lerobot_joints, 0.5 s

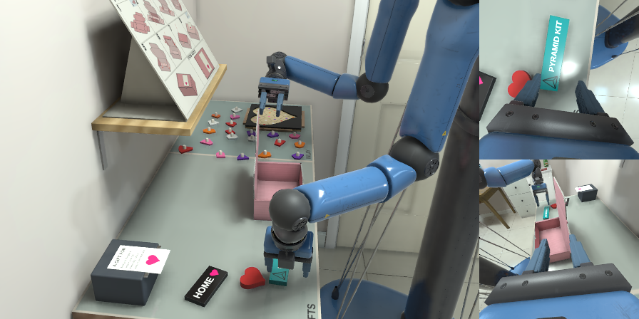R joints 27 0 101 69 -113 90, 424 -178 209, 12 91 -40, 99 -11 4, 40. L joints 33 2 90 17 -107 51, 378 336 42, -5 -37 -93, -99 14 0, 68. Torso joints 771. Base. Camera 443 1093 704, 5 -88 -47, -100 -6 1
{"right_j1.pos": 27.4, "right_j2.pos": 0.3, "right_j3.pos": 101.1, "right_j4.pos": 68.9, "right_j5.pos": -112.7, "right_j6.pos": 90.3, "right_grip.pos": 43, "left_j1.pos": 33.2, "left_j2.pos": 2.3, "left_j3.pos": 90.0, "left_j4.pos": 17.0, "left_j5.pos": -106.5, "left_j6.pos": 51.4, "left_grip.pos": 72, "t1.pos": 770.9, "forward.pos": 0.0, "left.pos": 0.0, "turn_left.pos": 0.0}

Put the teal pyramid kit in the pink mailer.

{"right_j1.pos": 27.4, "right_j2.pos": 0.3, "right_j3.pos": 101.1, "right_j4.pos": 68.9, "right_j5.pos": -112.7, "right_j6.pos": 90.3, "right_grip.pos": 43, "left_j1.pos": 25.6, "left_j2.pos": 0.0, "left_j3.pos": 89.8, "left_j4.pos": 18.4, "left_j5.pos": -101.9, "left_j6.pos": 58.1, "left_grip.pos": 69, "t1.pos": 770.9, "forward.pos": 0.0, "left.pos": 0.0, "turn_left.pos": 0.0}
